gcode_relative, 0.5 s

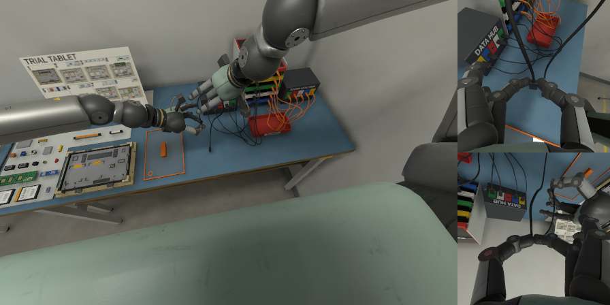R 526 -52 298, 55 30 -78, -46 89 2, 0, tips 0 -9 130, 23 78 145, 0 6 132, -23 77 145. L 530 20 160, 22 -75 -63, -96 -29 0, 8, tips 0 14 143, 23 -83 143, 0 -12 146, -23 -84 143. Base. Camera 120 -12 659, 47 -9 -88, -19 -98 0

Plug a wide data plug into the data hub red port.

T1 G91 G1 X25.3 Y-45.4 Z-22.6 A1.7 B-5.2 C10.6 S39.9
T1 M100 (thumb) 0.0 -26.9 3.7
T1 M100 (index) 0.0 22.0 -13.2
T1 M100 (middle) 0.0 31.8 4.7
T1 M100 (ring) 0.0 21.3 -12.9
T2 G91 G1 X0.2 Y-1.1 Z3.5 A2.7 B0.5 C0.1 S0.0
T2 M100 (index) 0.0 5.8 3.0
T2 M100 (middle) 0.0 1.1 -0.6
